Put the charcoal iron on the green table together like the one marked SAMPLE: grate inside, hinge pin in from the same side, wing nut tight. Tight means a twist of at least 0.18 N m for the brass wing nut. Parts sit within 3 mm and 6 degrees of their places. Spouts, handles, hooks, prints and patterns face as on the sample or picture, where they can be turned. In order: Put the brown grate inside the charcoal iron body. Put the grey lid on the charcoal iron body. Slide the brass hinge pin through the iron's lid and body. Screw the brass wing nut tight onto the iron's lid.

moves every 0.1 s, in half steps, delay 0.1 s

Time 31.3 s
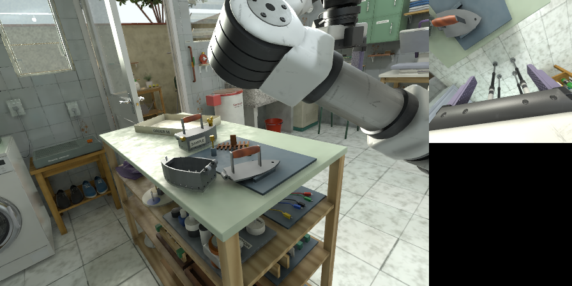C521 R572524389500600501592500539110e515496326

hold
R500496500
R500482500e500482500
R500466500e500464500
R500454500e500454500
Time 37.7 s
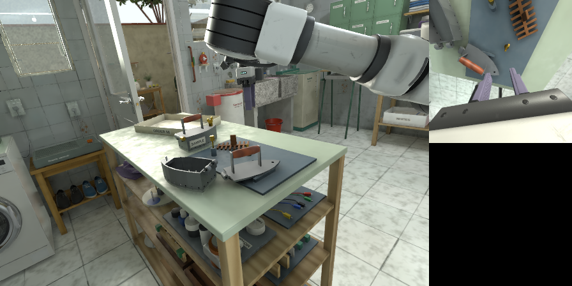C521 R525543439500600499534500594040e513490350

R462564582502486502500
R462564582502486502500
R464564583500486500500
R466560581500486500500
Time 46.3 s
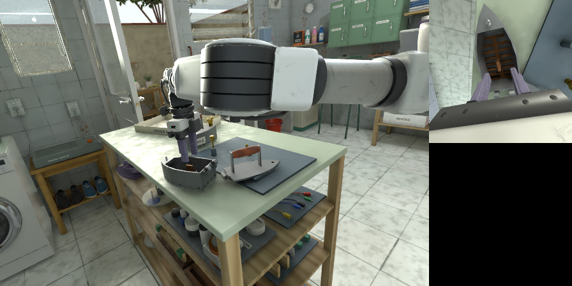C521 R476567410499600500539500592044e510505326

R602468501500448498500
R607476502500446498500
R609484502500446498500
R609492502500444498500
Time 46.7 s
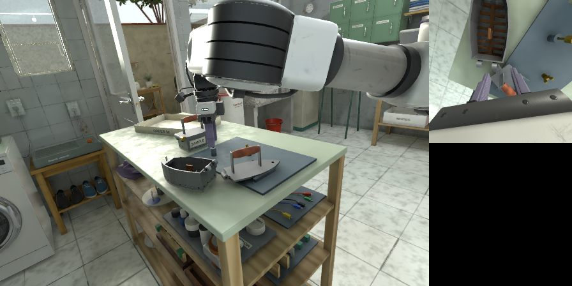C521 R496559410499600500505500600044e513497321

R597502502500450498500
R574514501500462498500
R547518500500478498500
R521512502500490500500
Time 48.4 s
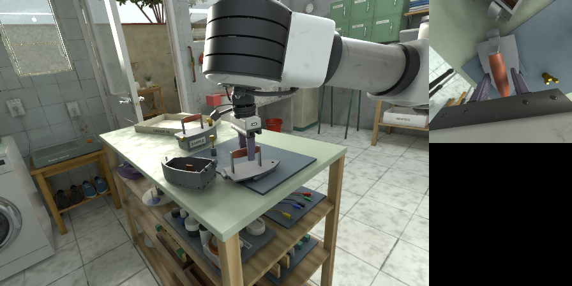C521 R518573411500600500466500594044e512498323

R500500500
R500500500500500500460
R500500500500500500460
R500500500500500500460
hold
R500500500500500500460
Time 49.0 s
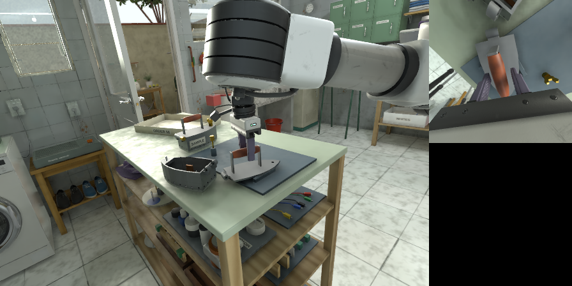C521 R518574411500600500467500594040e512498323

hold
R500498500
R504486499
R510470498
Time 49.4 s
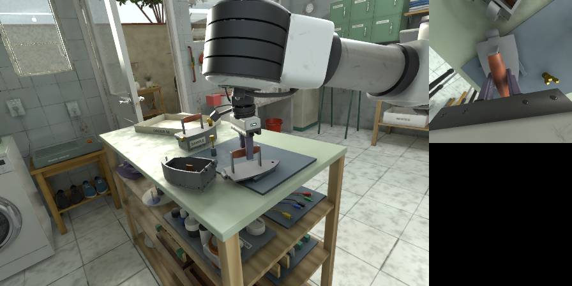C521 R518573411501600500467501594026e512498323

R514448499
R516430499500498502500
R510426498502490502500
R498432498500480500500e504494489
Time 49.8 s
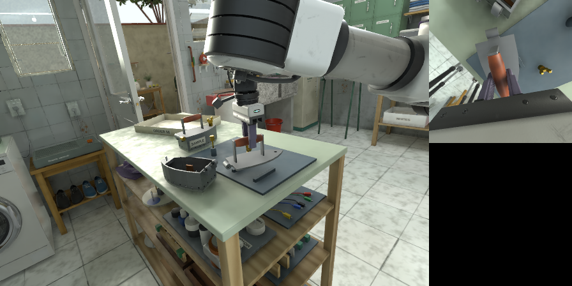C521 R521562411500600500465500594026e514493322

R477448499500462500500e501504494
R461464500500446500500e504492497
R453476500500438500500e505486497
R453482500500438500500e496512499
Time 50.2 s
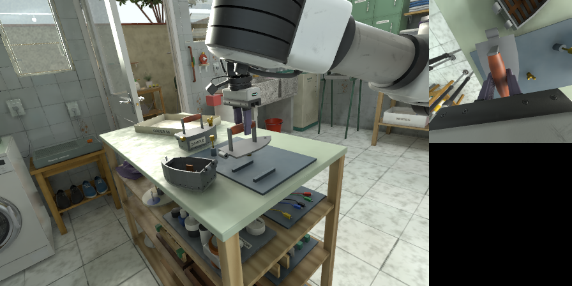C521 R516553411500600500438500578026e515491320

R453488500500438500500e494516501
R453490500500438500500
R453492500500436500500
R455492499500436502500
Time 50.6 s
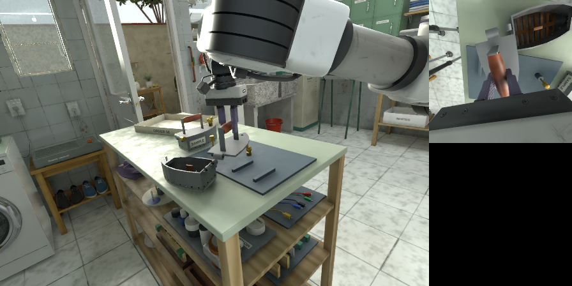C521 R505551410501600500409501541026e514492320

R453494500500438502500
R453494500500438500500
R453494500500438500500e496508509
R455496499498438500500e491520508
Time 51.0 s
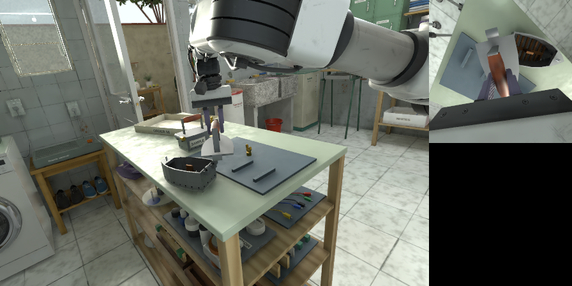C521 R495551410501600501400501495026e515490321

R455498499500438500500e492514512
R453498500500438500500
R453498500500436500500
R455500499500436502500
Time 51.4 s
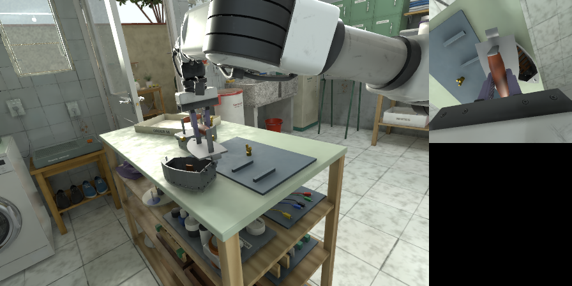C521 R485551410501600501414501450026e513493324

R455504499500438502500
R455504499500442500500
R463508500500450500500
R473514499500462500500
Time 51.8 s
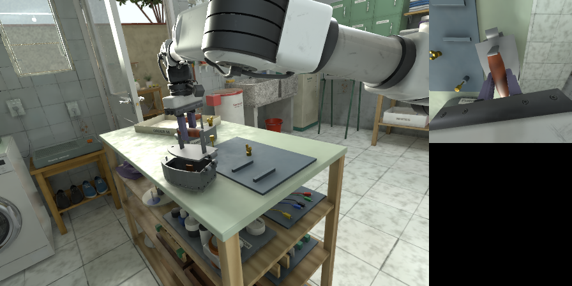C521 R475553410500600501444501417026e513492327

R487510499500480500500
R496502499
hold
hold
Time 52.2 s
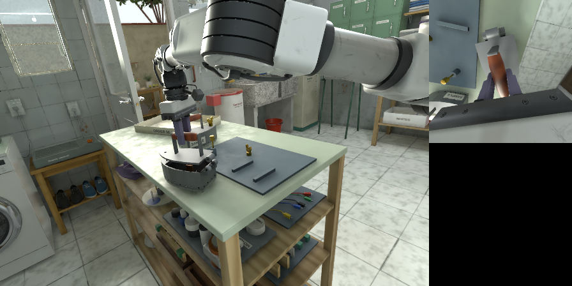C521 R473556410500600501456501410026e512493328

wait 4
R502500502
R500504502500500502500
R500508500
R500510498
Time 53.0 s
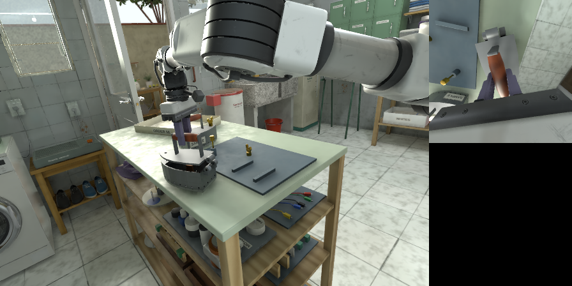C521 R473557410500600501456501410026e512494328

R502512500
R502516500
R502522500
R504524499
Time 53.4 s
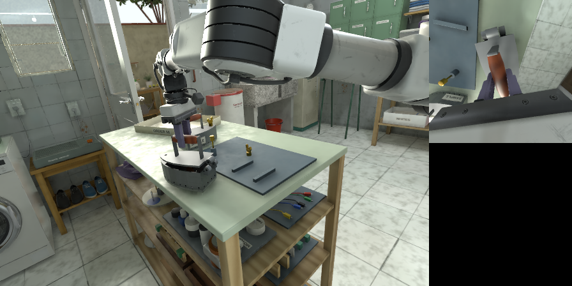C521 R472558410500600501456501410026e512495329

R504518499
hold
hold
R504510499
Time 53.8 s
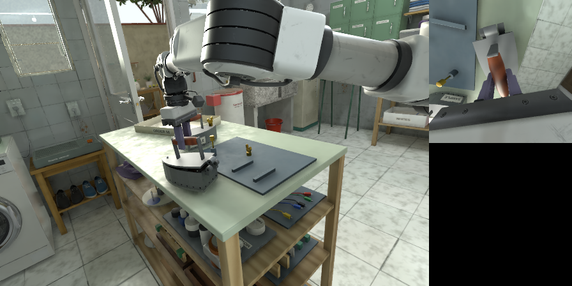C521 R472560410500600501456501410026e512495329

R504504499498500500500
R504498499496500501500
R504494499496500501500
R504492499
hold
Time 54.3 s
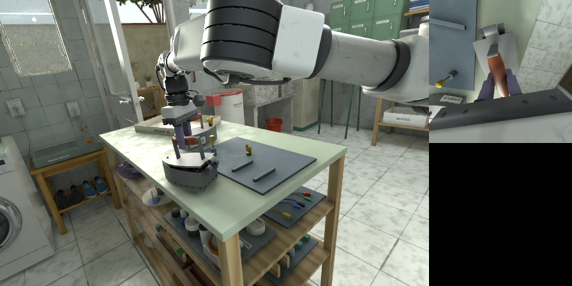C521 R472559410499600499456499410026e512495329

hold
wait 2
R500494498498500500500
R498496498
R500496500498502502500
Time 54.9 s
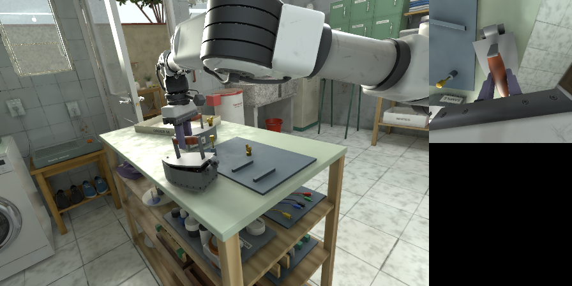C521 R472559410499600499456498410026e512494329

R502500500501502504500
R504502497503500505500
R504506497506500507500
R504506497506500509500
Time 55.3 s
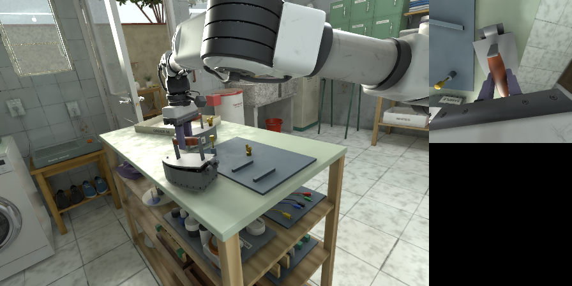C521 R473560410496600499455498411026e512494328

R506506499504500507500
R504502497
R502498500
hold
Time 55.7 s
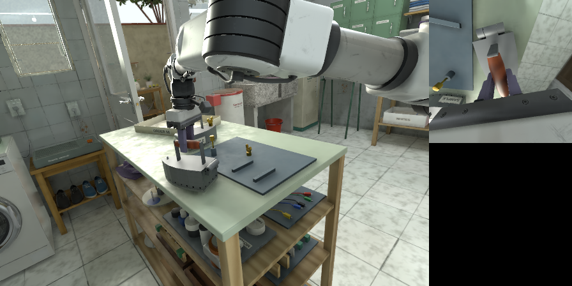C521 R473562410491600502455498411026e513494325

hold
R502502500500500500519
hold
hold
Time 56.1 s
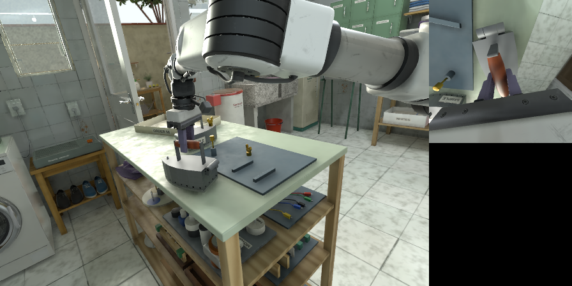C521 R473562410490599503455498411026e513494325

hold
hold
R500500500
R500492500
R498476500
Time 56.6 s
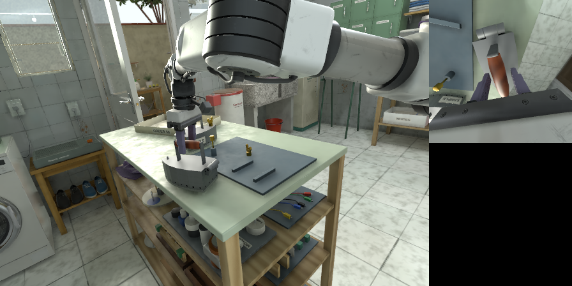C521 R473562410491600503455498411045e513494325

R498458500
R500442500
R505442513500492492500e495504517
R512456538499476476500e484526550
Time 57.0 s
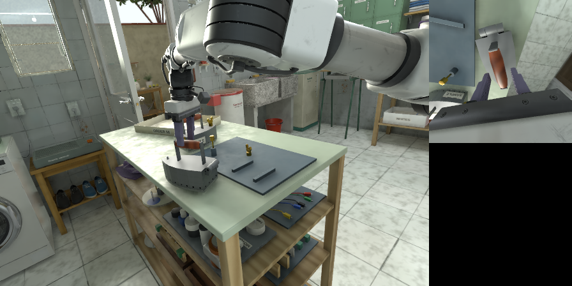C521 R473554410491600502455498411045e514490325

R517476562499464464500
R521488573497458458500
R524494575498456453500e492524598
R522496575500454453500
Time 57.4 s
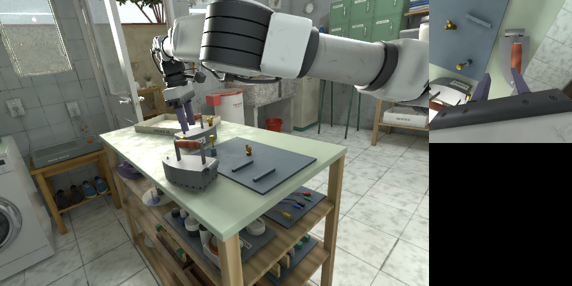C521 R477547421514599502478505403045e511495340

R520500578501454455500
R521506579499454455500
R521522579499456455500
R518544576499458457500
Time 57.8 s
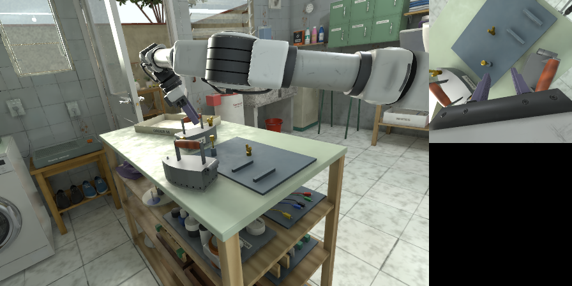C521 R481547438545588512514507401045e511503360

R512558559499466465500
R507560533500480482500
R503546514503492493500
R500524502502498498500
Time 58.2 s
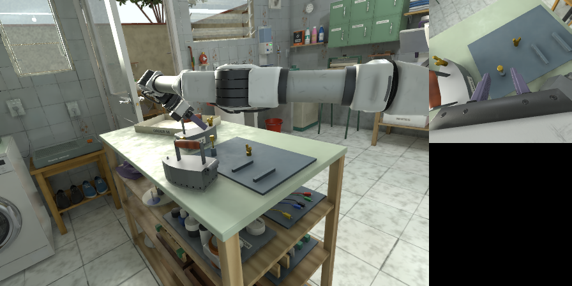C521 R484558450561575525538499408045e513516372

R498508500
hold
hold
hold
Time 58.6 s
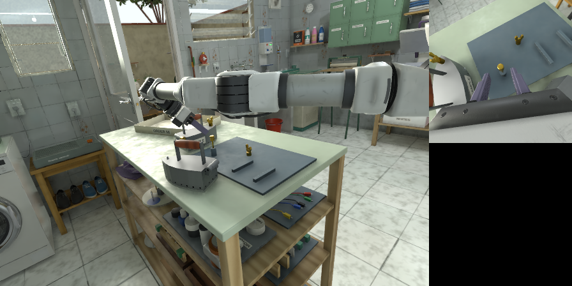C521 R484561451562574526539499408045e513518372

R507508503
R516520507
R526532509
R529536512
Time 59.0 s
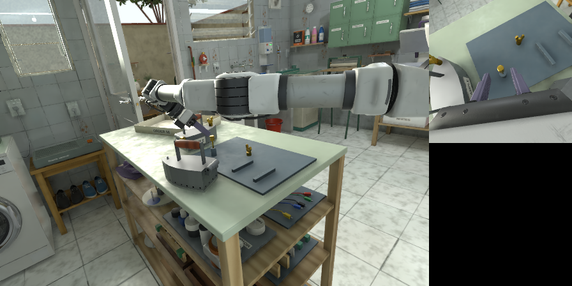C521 R487564452562574526539499408045e512519371

R527532511
R520524508
R511514504
hold
